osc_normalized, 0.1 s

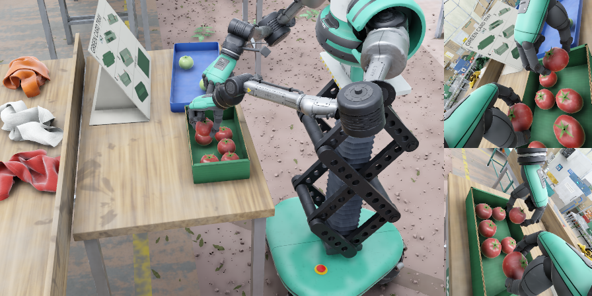R 420 10 102, 10 0 -100, 71 70 7, 43, tips 16 17 124, 24 76 125, 6 76 125, -10 43 56, -22 42 51. L 483 137 104, 16 1 -99, -62 78 -10, 41, tips 15 -18 124, 24 -74 125, 7 -74 125, -10 -43 56, -22 -42 51. Base. Camera 618 1382 1003, -11 -78 -61, -99 16 -2

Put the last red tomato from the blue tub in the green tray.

[-0.008, -0.004, -0.090, 0.000, 0.000, 0.000, 0.41, 0.000, 0.000, 0.000, 0.000, 0.000, 0.000, 0.000, 0.000, 0.000, 0.000, 0.000, 0.000, 0.000, 0.000, 0.000, 0.000, -0.005, -0.097, 0.000, 0.000, 0.000, 0.45, 0.000, 0.000, 0.000, 0.000, 0.000, 0.000, 0.000, 0.000, 0.000, 0.000, 0.000, 0.000, 0.000, 0.000, 0.000, 0.000, 0.000, 0.000]
